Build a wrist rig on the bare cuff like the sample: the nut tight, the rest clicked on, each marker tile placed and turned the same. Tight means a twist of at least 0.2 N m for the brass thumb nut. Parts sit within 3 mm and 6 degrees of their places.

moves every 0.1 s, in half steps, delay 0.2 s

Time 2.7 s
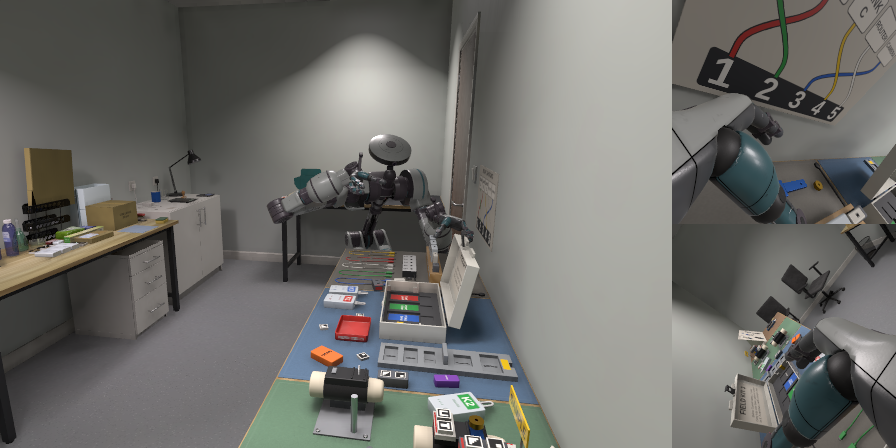C513 R539562723570519431429513431119t521486652i530630654m506630655e424605796 L630619718466540415408503538119t521513652i530370654m506370654e650689842

hold
R500496500 L500496500e487500499
R499488501e504498498 L500488500e457500500
R499476501e505492497 L500476500e436494500
R499466501e508482497 L499466501e429482502
R499456501e507472498 L499456501e432470501
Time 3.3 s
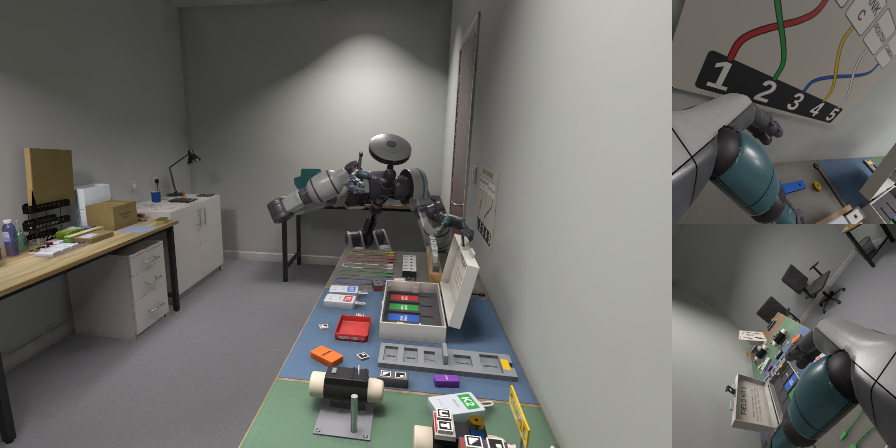C513 R539559724570519431429513431119t521486652i530630654m506630655e425605795 L630616718466540415408503538119t521513652i530370654m506370654e643688841

R501448501e508466497 L500448500e435462498
R500440500e509462492 L503440500e436456491
R500444500e508462494 L500444500499498499500e446454492
R500452500499500499500e505462497 L500452500e457458497
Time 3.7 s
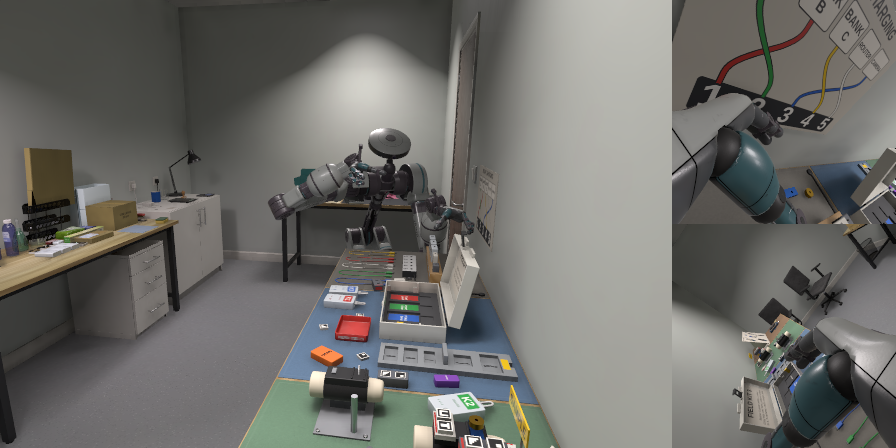C513 R539548724570519431429513431119t521486652i530630654m506630655e427598794 L630605718466540415408503538119t521514652i530370654m506370654e630680840

R501460501e501464501 L500458500e466460502
R500458500e503462503 L500456500e467458501
R499452501e503460500 L500454500e467454501
R499450501e503458500 L500452500e469452499
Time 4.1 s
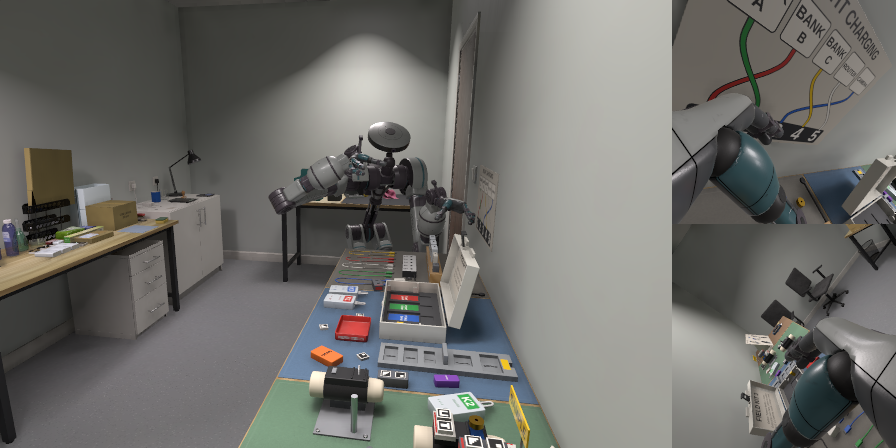C513 R539539724570518431429513431119t521486652i530630654m506630655e428590794 L630595718466540414408504538119t521514652i530370654m506370654e622671840

R500454500e503458503 L500454500e472452502
R500456500e502456504 L500456500e472452505
R500454500e502456504 L500456500e470450503
R500452503e502454504 L500452500e470450503
